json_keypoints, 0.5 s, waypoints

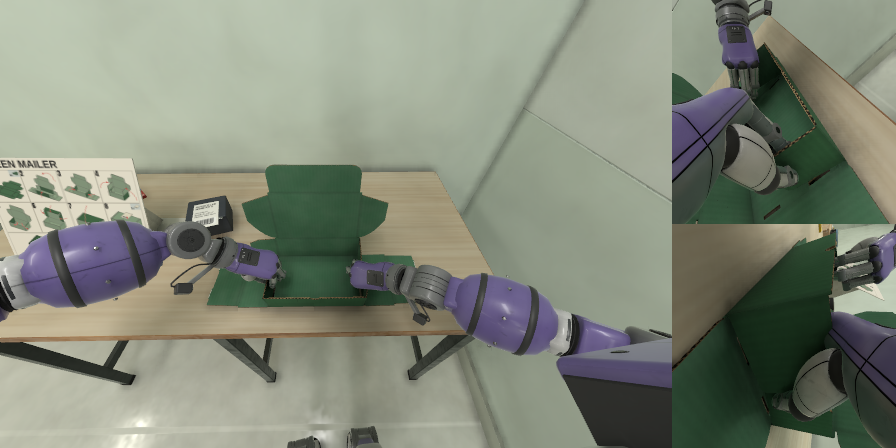R 409 -120 30, 73 -1 -68, 7 100 6, 0, tips 12 39 124, 21 51 124, 6 50 125, -10 43 56. L 389 116 61, 19 -6 -98, 15 99 -3, 0, tips 14 -38 125, 24 -52 126, 6 -54 125, -10 -41 66. Base. Camera 86 -10 572, 68 -9 -73, -14 -99 0
{"right": {"points": [321.5, -118.5, 111.6, 408.4, -130.1, 29.0, 409.8, -110.2, 30.1], "thumb": [12.3, 38.6, 123.7], "index": [21.4, 50.9, 123.8], "middle": [5.6, 50.2, 125.0], "ring": [-10.1, 43.2, 56.1]}, "left": {"points": [366.8, 122.4, 178.7, 390.6, 125.7, 60.6, 387.6, 105.6, 61.2], "thumb": [14.3, -37.7, 124.9], "index": [24.2, -52.0, 126.1], "middle": [6.4, -54.1, 124.9], "ring": [-9.7, -40.5, 65.9]}, "base": [0.0, 0.0, 0.000]}

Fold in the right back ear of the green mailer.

{"right": {"points": [334.9, -117.5, 109.3, 412.1, -132.2, 18.0, 414.4, -112.0, 19.0], "thumb": [19.4, 71.1, 107.3], "index": [19.8, 37.8, 117.3], "middle": [4.3, 34.1, 116.0], "ring": [-10.1, 43.3, 56.1]}, "left": {"points": [363.9, 119.6, 174.6, 389.1, 126.8, 57.1, 386.9, 107.0, 57.1], "thumb": [19.4, -71.5, 107.6], "index": [18.7, -32.8, 117.0], "middle": [5.1, -40.8, 116.8], "ring": [-9.7, -40.6, 60.8]}}
